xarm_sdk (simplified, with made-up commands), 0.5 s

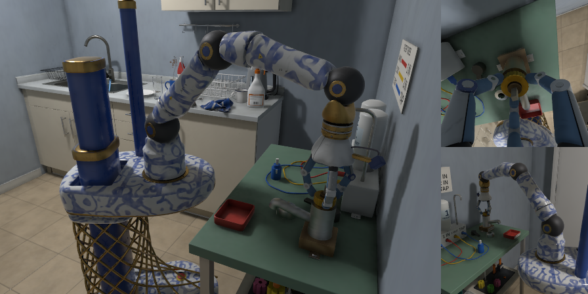R 494 -338 133, 0 1 -100, -95 -31 0, 43, tips 0 -29 146, 26 15 146, -26 14 146. Base. Camera 259 -934 501, -1 92 -39, 100 1 1
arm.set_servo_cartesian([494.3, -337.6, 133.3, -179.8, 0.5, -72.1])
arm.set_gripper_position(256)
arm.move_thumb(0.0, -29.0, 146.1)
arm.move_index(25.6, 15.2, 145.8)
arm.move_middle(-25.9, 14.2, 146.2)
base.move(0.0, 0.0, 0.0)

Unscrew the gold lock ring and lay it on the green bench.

arm.set_servo_cartesian([494.4, -337.2, 134.4, -179.6, 0.1, -10.0])
arm.set_gripper_position(159)
arm.move_thumb(0.0, 5.4, 126.2)
arm.move_index(-16.2, -10.2, 113.4)
arm.move_middle(16.5, -9.3, 113.5)
base.move(0.1, -0.2, 0.0)
